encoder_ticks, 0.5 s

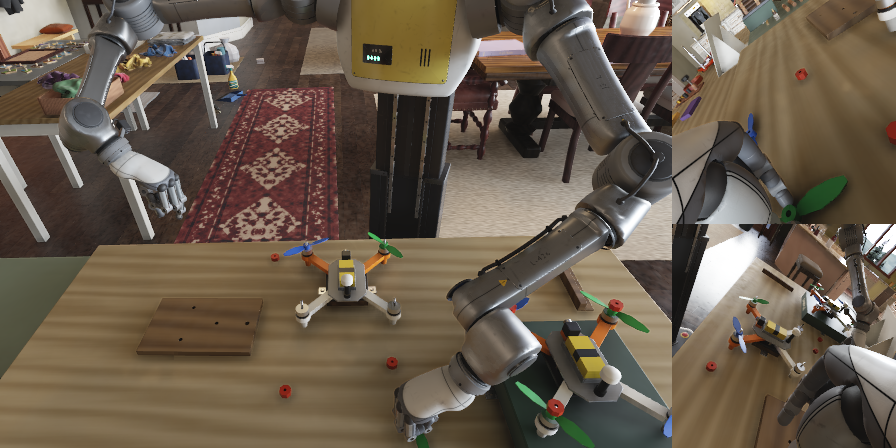R joints 47 82 -78 86 -44 60 72, 492 -399 1038, 0 1 -100, -13 99 1, 14, tips 15 29 134, 16 73 136, 7 47 80, -10 44 71. L joints 43 43 -71 79 73 -29 -19, 649 197 836, 0 0 -100, -55 84 0, 6, tips 16 -34 134, 17 -65 135, 7 -47 80, -11 -43 71. Torso joints 917. Base. Camera 1029 220 1532, -74 -31 -59, -37 93 -3
2585,2978,1155,3028,1546,2728,2868,14,15,29,134,16,73,136,7,47,80,-10,44,71,2534,2533,1239,2947,2882,1717,1835,6,16,-34,134,17,-65,135,7,-47,80,-11,-43,71,917,0,0,2048

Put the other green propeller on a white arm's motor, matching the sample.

2585,2978,1155,3027,1546,2729,2868,14,15,29,134,16,73,136,7,47,80,-10,44,72,2535,2532,1238,2946,2882,1717,1835,0,16,-45,131,19,-55,132,7,-47,76,-11,-43,68,917,0,0,2048
